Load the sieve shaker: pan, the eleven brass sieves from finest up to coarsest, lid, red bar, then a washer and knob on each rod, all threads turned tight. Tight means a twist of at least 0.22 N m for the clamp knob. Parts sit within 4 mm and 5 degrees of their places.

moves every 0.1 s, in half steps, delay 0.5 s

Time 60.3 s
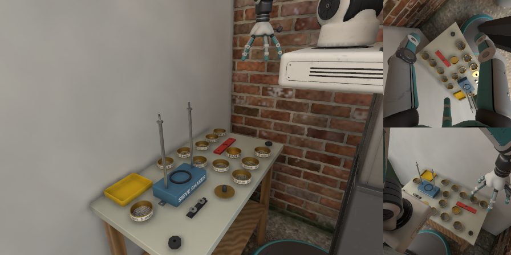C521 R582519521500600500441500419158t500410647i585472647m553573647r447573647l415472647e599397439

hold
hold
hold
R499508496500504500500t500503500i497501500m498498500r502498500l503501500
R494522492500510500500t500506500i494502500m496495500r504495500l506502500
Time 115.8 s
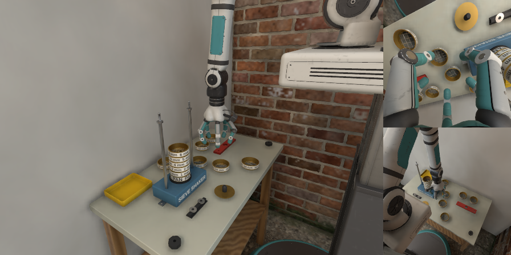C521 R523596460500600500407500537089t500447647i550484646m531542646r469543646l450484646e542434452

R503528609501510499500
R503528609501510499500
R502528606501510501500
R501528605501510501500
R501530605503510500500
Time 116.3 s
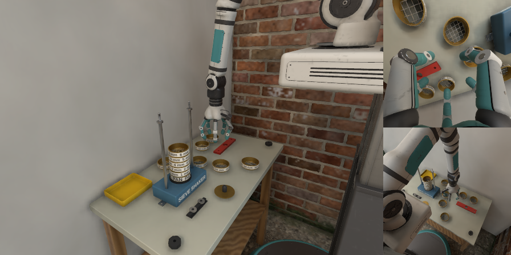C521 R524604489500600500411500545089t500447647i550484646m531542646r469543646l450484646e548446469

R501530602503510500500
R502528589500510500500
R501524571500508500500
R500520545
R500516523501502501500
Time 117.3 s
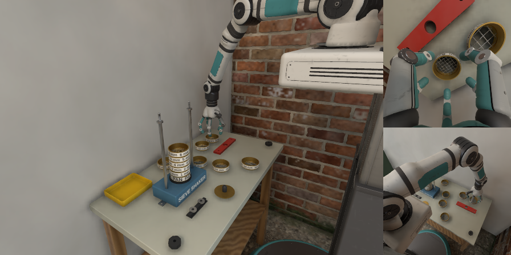C521 R525619537500600499419501559089t500447647i550484646m531542646r469543646l450484646e558476486

hold
R499498499
hold
R500498497
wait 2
R501508499
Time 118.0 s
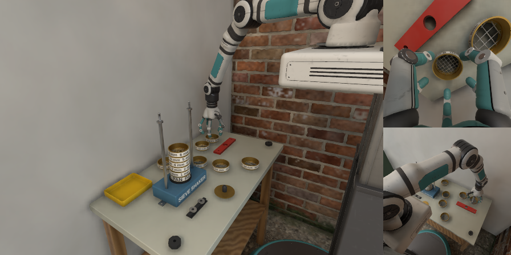C521 R524620537500600500419500559089t500447647i550484646m531542646r469543646l450484646e558476486

R501520499t500502500i498500500m499499500r501499500l502500500
R501530499t500505500i495501500m497496500r503496500l505501500
R501532499
R501526499t500505500i496502500r503496500l504502500
R501518499t500505500i496502500m497496500r503496500l504502500
Rt500505500i496502500r503496500l504502500
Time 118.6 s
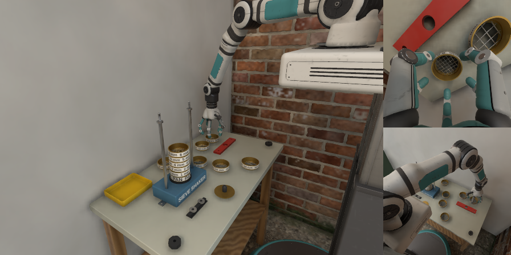C521 R524623537500600500419500559089t500447647i550484646m531542646r469543646l450484646e557478486

R501502499i496501500m497496500l504501500
Rr502497499
R501496499t500505498i493502498m495494498r505493498l507502498
R501484499t500509498i488504497m493490497r507489497l512504497
R500468500
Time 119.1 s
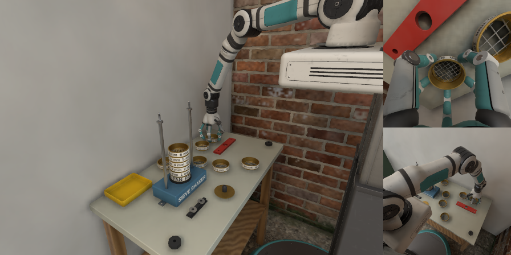C521 R524629537500600499419500559076t500455647i544486646m527537646r473537646l456486646e557485486

R501458499t500508498
R501456499
R501472499
hold
R501498499
hold
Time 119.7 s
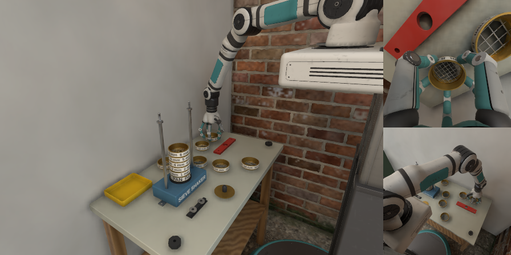C521 R524625537500600500419500559072t500456646i542486646m526536646r474536646l458487646e557479486

R501496499
R501488496
R501480490
R501474470500498500500
R499470446500494500500
R499466418500490500500
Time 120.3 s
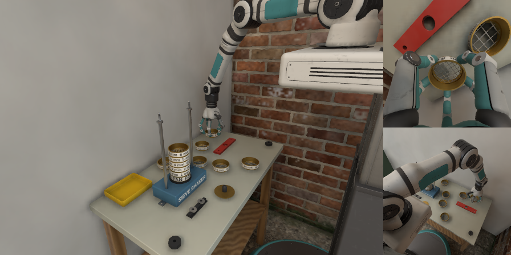C521 R524621537500600500419500559072t500456646i542487646m526536646r474536646l458487646e557476485

R499464398500488500500
R500462391500488500500
R499462390500488500500
R499464390499488499500
R499464390499490499500
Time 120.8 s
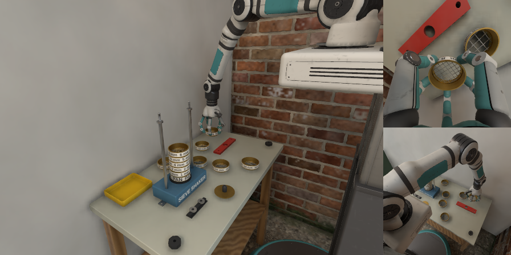C521 R524615529500600500418500557072t500456646i542487646m526536646r474536646l458487646e555464482

R500464391500490500500
R500464391500488500500
R499464390497488500500
R497464391497490500500
R496464393500490500500
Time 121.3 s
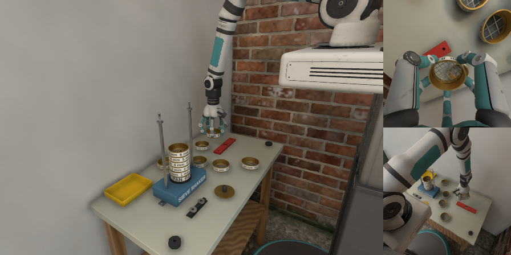C521 R523606500500600500412500547072t500456646i542487646m526536646r474536646l458487646e549447470

R495464391500490500500
R492464391497492500500
R490464393497492500500
R486462394
R479462396500494500500
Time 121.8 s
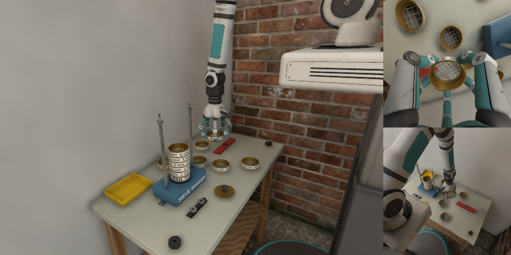C521 R522596471500600501408500538072t500456646i542487646m526536646r474536646l458487646e543434453

R468460398
R457462407497500500500
R438466428497508500500
R422472454499516501500
R407480490499524501500i489502497r507491497
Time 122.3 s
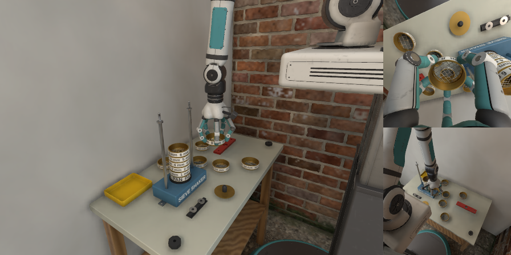C521 R519587442500600501405500532072t500456646i542487646m526536646r474536646l458487646e540424432

R401492515499532501500
R413500529500532500500
R434508530500528500500
R461514523499518501500
R480518514499510501500t500506498i492502498m495493498r505493498l508503498
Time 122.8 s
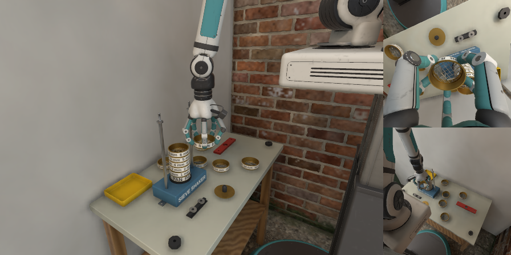C521 R503579423500600501407500538072t500456646i542487646m526536646r474536646l458487646e540422418

R493518507t500502500i497501500m498498500r502498500l503501500
R501518501t500499500i501500500m500501500r500501500l499500500
R503514500501500501500
R503510500t500499500m500501500r499501500l499500500
Rt500499500i501500500m501501500
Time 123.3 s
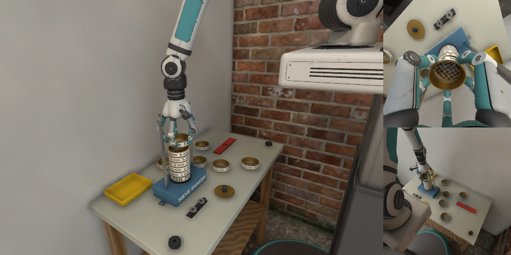C521 R485581429501600500419501558072t500456646i542486646m527536646r474536646l458487646e534430422

Rt500497500i503499500m502502500r498502500l497499500
Rt500495500i506498500m503504500r497504500l494498500
Ri504498500l495498500
Ri503499500
hold
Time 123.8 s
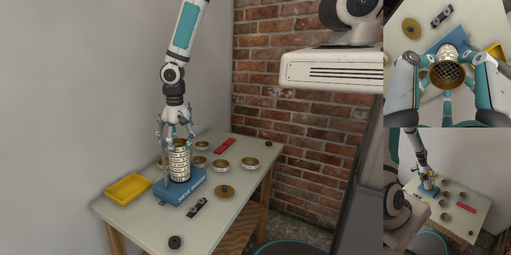C521 R484585429500600500420500559076t500454647i544486646m527537646r473538646l456486646e532432422

R504498501r499500500
Rr499500500
hold
hold
R503486500t500498500i502499500m501502500r499502500l498499500
R506474500500498500500
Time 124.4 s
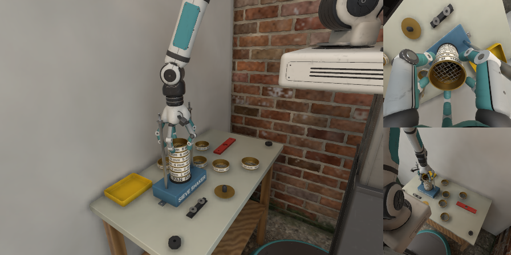C521 R484585429500600500420500559086t500449647i548484646m530541646r471542646l451485646e532432422

R514464494500494500500
R528464488500488500500i501500500
R548470477500480500500
R569480470500472500500
R583494469500468500500
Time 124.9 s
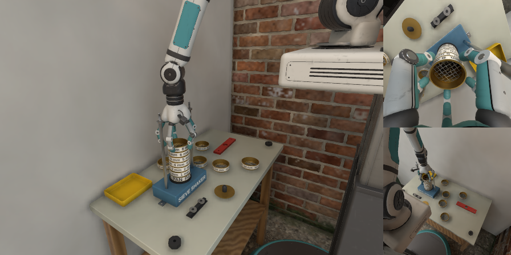C521 R484583429500600500419500559088t500448647i550484646m531542646r469542646l450484646e533430422

R592508478500468500500
R589528501500478500500
R581546526499488499500
R567560549499498499500
R553564563500506500500
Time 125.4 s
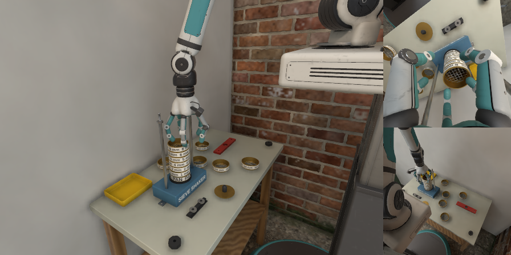C521 R498577423500600500409500542089t500447647i550484646m531543646r469543646l450484646e540421418

R543568570500514500500
R535568573500518500500
R530568577500520500500
R528566578501522501500
R526566576501522501500
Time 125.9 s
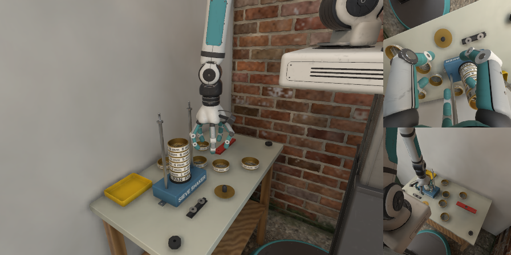C521 R517590431500600500406500533089t500447647i550484646m531543646r469543646l450484646e536427427

R523564573500520500500
R519556561500518500500
R513546547501514501500
R507532527501508501500
R506522511
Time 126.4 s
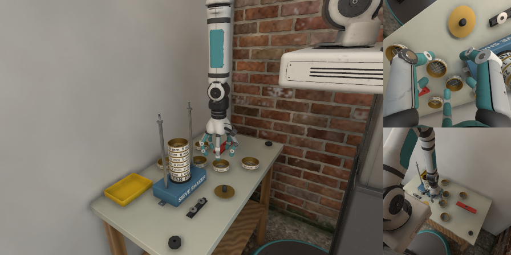C521 R525608451500600500413500550089t500447647i550484646m531543646r469543646l450484646e533444447

R503510503
hold
hold
hold
R504508499
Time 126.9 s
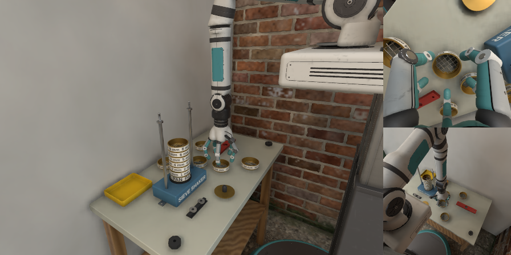C521 R528620462500600500419500559089t500447647i550484646m531543646r469543646l450484646e534456458

R503520497t500502500i499500500m499499500r501499500l502500500
R501530499t500505500i495502500m497496500r503496500l505501500
R500534500i492503500l508503500
R503528500t500505500i495502500m497496500r503496500l505502500
R503518500t500505500i495501500m497496500r503496500l505502500
Rt500505500i496501500m497496500r503496500l504501500
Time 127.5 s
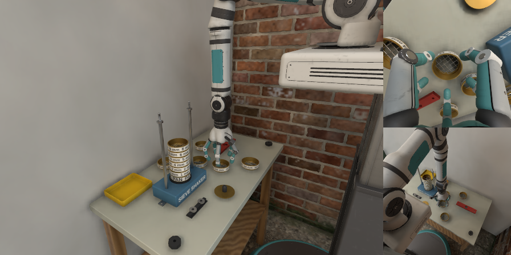C521 R528622462500600500419500559089t500447647i550484646m531543646r469543646l450484646e533458458

R503502500t500501500i499500500m500499500r500499500l501500500
Rt500503499i495502499m497496499r503496499l505502499
R503496500t500507498i490503498m494492498r506492498l510503498
R503484500t500509498i488504497m492490497r507490497l513504497
R501470501r507490497
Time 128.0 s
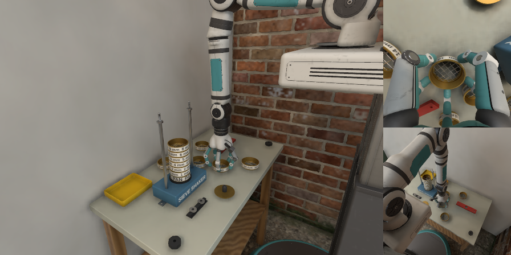C521 R528629462500600500419500559076t500454647i544486646m527538646r473538646l456486647e532464459

R503460500
R501458501t500507498
R503472500
R503488500
hold
hold
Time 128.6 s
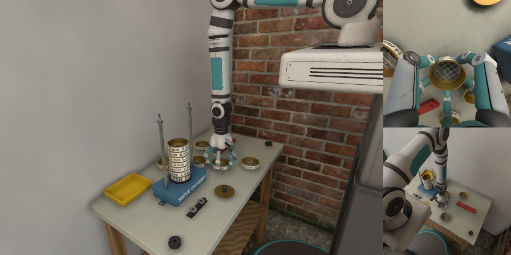C521 R528625462500600500419500559072t500456646i542487646m526536646r474536646l458487646e533459458

R501488499
R500474494
R493458479
R487444459500496500500
R481430442500494500500
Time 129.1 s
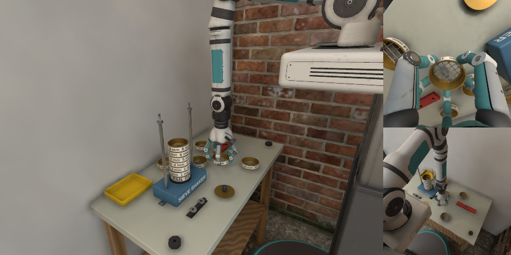C521 R528620462500600500419500559072t500456646i542487646m526536646r474536646l458486646e534456458

R477420432500494500500
R472418428500492500500
R472418428500492500500
R471420427500490500500
R467422428500490500500
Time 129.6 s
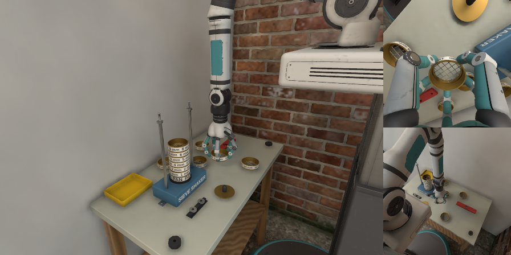C521 R525609454500600500418500557072t500456646i542487646m526536646r474536646l458486646e534444449

R460426427499488499500
R453430431499486499500
R440436444500488500500
R430446463
R421464492499506501500
